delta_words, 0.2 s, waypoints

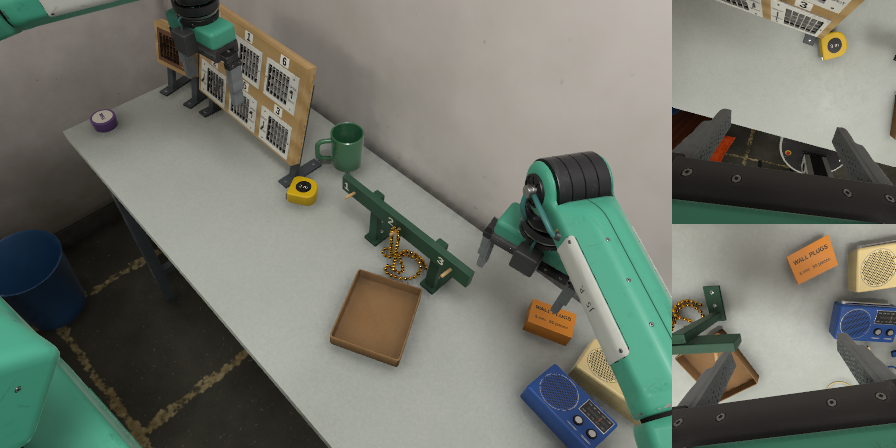R 270 629 402, 3 100 3, 76 0 -65, 110. L -210 523 733, 0 100 0, 76 0 -65, 110. Camera 1618, 0 78 63, 100 0 0

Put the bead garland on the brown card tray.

R left 39 down 5 away 11 tipaway 5 cw 1 tipright 5 close 40 L right 0 tipaway 0
